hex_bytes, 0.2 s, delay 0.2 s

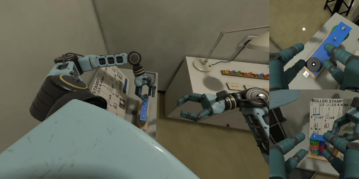R 200 362 133, -94 34 -3, -3 0 100, 32, tips 19 -24 131, 19 24 131, -19 24 131, -19 -24 131. L 73 460 239, 34 74 -58, -86 0 -51, 36, tips 19 26 131, 19 -26 131, -19 -25 131, -19 26 131. Base. Head 39 58. Camera 650, 0 85 53, 100 0 0

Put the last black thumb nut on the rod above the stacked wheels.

800800800800800800B568008008008008008008008008008008008008747FF780800800800AE1800800800800800800800800800800800800800800800800800
